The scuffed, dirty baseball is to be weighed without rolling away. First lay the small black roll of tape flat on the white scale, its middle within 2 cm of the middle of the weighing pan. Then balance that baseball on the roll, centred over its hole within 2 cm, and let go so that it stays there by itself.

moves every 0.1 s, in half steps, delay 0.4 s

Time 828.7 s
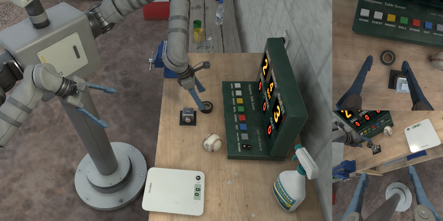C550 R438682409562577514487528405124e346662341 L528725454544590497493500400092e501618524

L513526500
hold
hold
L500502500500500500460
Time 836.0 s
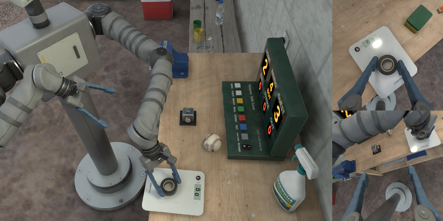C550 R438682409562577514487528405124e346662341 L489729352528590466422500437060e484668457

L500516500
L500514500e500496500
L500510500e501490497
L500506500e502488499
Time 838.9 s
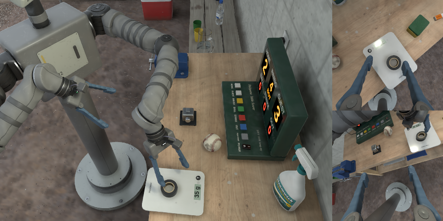C550 R438682409562577514487528405124e346662341 L494717359527590466422500437093e491658463

L577482603500458500500
L578488607502458499500
L579496609502456499500
L581504608502456499500
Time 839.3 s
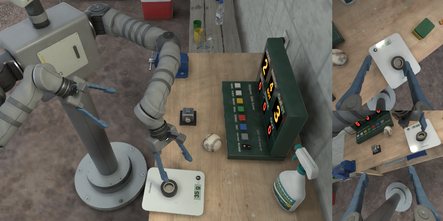C550 R438682409563577514487528405124e346662341 L498715364530590468428500431105e494657467

L578510607500456500500
L572516600500460500500
L566518590499464498500
L549518570502472499500
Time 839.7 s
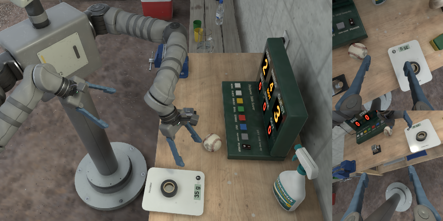C550 R438682409563577514487528405124e346662341 L510713380537590475445500417105e500654478

L536514549502480499500
L520508527
hold
L504502505
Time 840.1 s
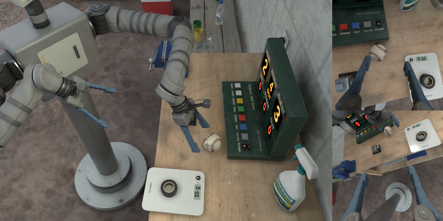C550 R438682409563577514487528405124e346662341 L522715396541590483464499407105e505654489

hold
hold
L508516499
L516532497
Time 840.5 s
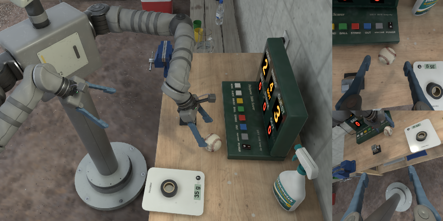C550 R438682409562577514487528405124e346662341 L526717402543590488472500404105e506655493

L528560495
L535578492
L537582492e496536489
L535572490e496530489
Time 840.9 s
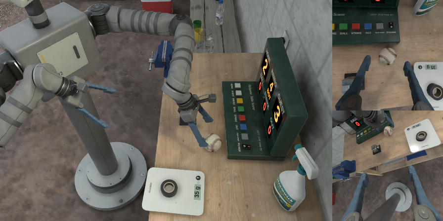C550 R438682409562577514487528405124e346662341 L527717402543590488472500404105e506655493

L527554493e497520491
L517538494
L509522497
hold
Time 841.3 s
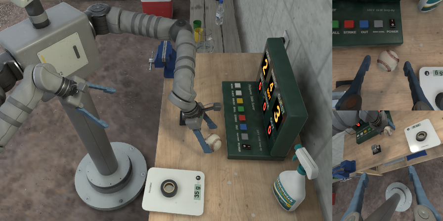C550 R438682409562577513487528405124e346662341 L532728401543590488472501404105e505661492

hold
L502500499500500500460
L500500500500500500460
L500500500500500500460
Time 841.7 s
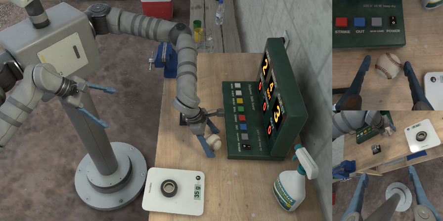C550 R438682409562577514487528405124e346662341 L535734400543590488472500404105e505663490

hold
L500500500500500500460
L501500502500500500473
hold
hold
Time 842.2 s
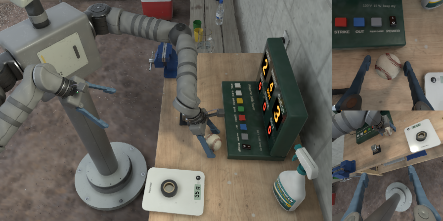C550 R438682409562577514487528405124e346662341 L535735400543590488472500404096e505664490

L500500500
hold
hold
hold
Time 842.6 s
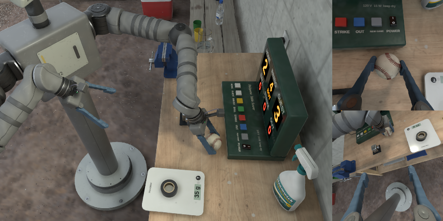C550 R438682409562577514487528405124e346662341 L535735400543590488472500404070e505664490

L499490498
L497476497
L490448489499506498500
L480426477499514498500
L460412456499524498500
L440416434500530500500
L420430413500534500500
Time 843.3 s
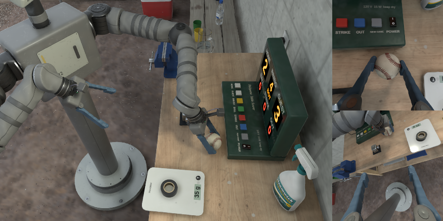C550 R438682409562577514487528405124e346662341 L535733400543590488472500404069e505663490

L410448402500534500500
L404468395498534501500
L400480392497536499500
L397492389497536499500
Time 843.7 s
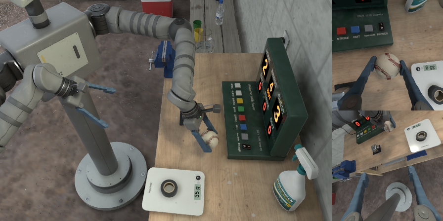C550 R438682409562577514487528405124e346662341 L529721393542589483461500408069e504657489

L397500389497536499500
L397506389497536499500
L401512394497536499500
L411518405497532499500
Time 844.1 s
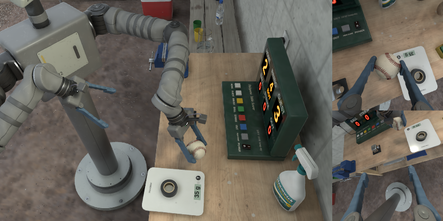C550 R438682409562577514487528405124e346662341 L514715377538589475445500417069e500654478

L426524424497526499500
L449528448497520499500
L468526468500514500500
L484518484
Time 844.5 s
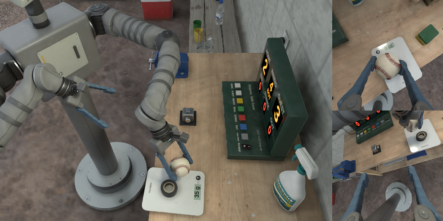C550 R438682409562577513487528405124e346662341 L499716361533589468430500428069e492655465

L494510494500504500500
hold
hold
hold
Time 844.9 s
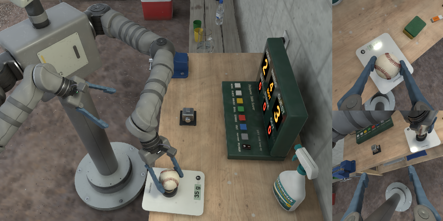C550 R438682409562577513487528405124e346662341 L490721352530588464423500436069e487658458

hold
L500504500
L500508500
L500512500
L500514500
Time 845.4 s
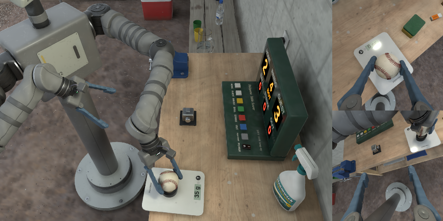C550 R438682409562577514487528405124e346662341 L490721352530588464422500437069e486659458

L500514500
L500516500
L500516500
L500514500
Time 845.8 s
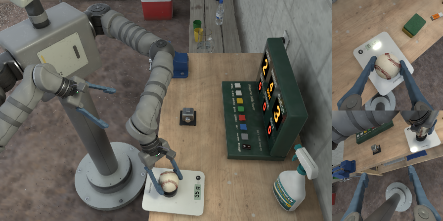C550 R438682409562577514487528405124e346662341 L490723352530588464422500437069e486660457

L500510500
L500508500
L500504500
hold
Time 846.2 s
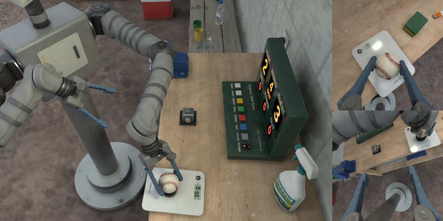C550 R438682409562577514487528405124e346662341 L490725352530588464422500437069e486661457

hold
L500504500500500500532
hold
hold
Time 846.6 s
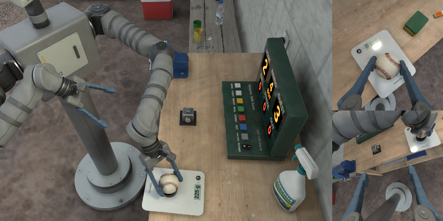C550 R438682409562577514487528405124e346662341 L490726352530588463422500437069e486662457

hold
hold
hold
L499494503
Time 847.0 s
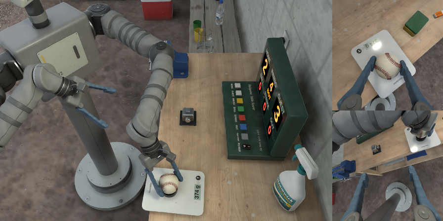C550 R438682409562577514487528405124e346662341 L490727352530588464422500437081e486662457

L496484506
L488462515
L477434527
L470408537
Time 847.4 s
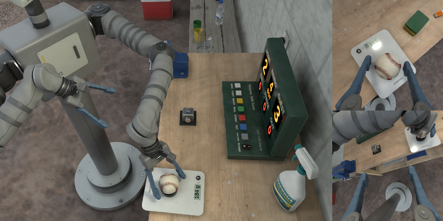C550 R438682409562577514487528405124e346662341 L490727352530588463422500437102e486662457

L466394543
L463388546
L461388547
L464396544
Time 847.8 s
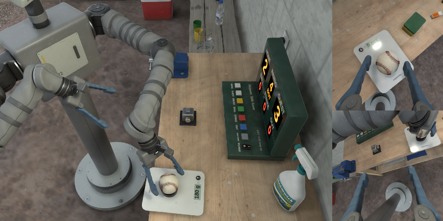C550 R438682409562577514487528405124e346662341 L488721354530588463422500437102e487659459

L472418535
L481444525
hold
L496486506
